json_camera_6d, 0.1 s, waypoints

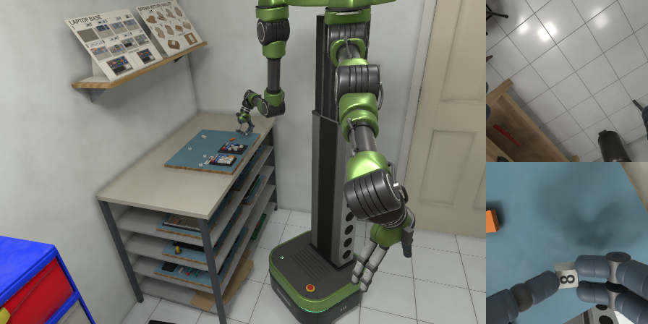R 18 -175 2043, 10 86 49, 79 -37 50, 11, tips 0 -14 129, 12 14 130, -12 14 131. L 308 227 700, 10 86 50, 87 -32 38, 126, tips 0 75 145, 12 -74 147, -12 -74 147. Base. Camera 906, -10 -86 -49
{"right": {"position": [0.018, -0.175, 2.043], "rotation": [-0.611, -0.340, 0.714, 0.785, -0.371, 0.495], "gripper": 0.011, "thumb": [0.000, -0.014, 0.129], "index": [0.012, 0.014, 0.130], "middle": [-0.012, 0.014, 0.131]}, "left": {"position": [0.308, 0.227, 0.700], "rotation": [-0.486, -0.395, 0.779, 0.868, -0.318, 0.380], "gripper": 0.126, "thumb": [0.000, 0.075, 0.145], "index": [0.012, -0.074, 0.147], "middle": [-0.012, -0.074, 0.147]}, "base": [0.000, 0.000, 0.000]}

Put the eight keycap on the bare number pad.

{"right": {"position": [-0.013, -0.157, 1.996], "rotation": [-0.279, -0.454, 0.846, 0.955, -0.222, 0.196], "gripper": 0.000, "thumb": [0.000, -0.013, 0.128], "index": [0.012, 0.012, 0.129], "middle": [-0.012, 0.012, 0.129]}, "left": {"position": [0.308, 0.227, 0.700], "rotation": [-0.486, -0.395, 0.780, 0.869, -0.318, 0.380], "gripper": 0.126, "thumb": [0.000, 0.075, 0.145], "index": [0.012, -0.074, 0.147], "middle": [-0.012, -0.074, 0.147]}, "base": [0.000, 0.000, 0.000]}
